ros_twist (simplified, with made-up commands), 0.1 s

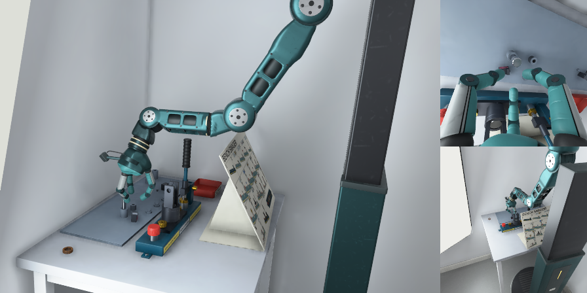R 531 100 89, 11 -17 -98, -22 -97 15, 38, tips 0 -27 153, 23 14 152, -24 14 152. Base. Camera -79 1113 563, 31 -92 -25, -94 -34 8

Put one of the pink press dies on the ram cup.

twist: {linear: {x: -0.012, y: 0.011, z: -0.027}, angular: {x: 0.14, y: -0.08, z: -1.03}}
gripper: {position: 0.038}
thumb: {thumb_x: 0.000, thumb_y: 0.000, thumb_z: 0.000}
index: {index_x: 0.000, index_y: 0.000, index_z: 0.000}
middle: {middle_x: 0.000, middle_y: 0.000, middle_z: 0.000}
cmd_vel: {linear: {x: 0.000, y: 0.000}, angular: {z: 0.00}}
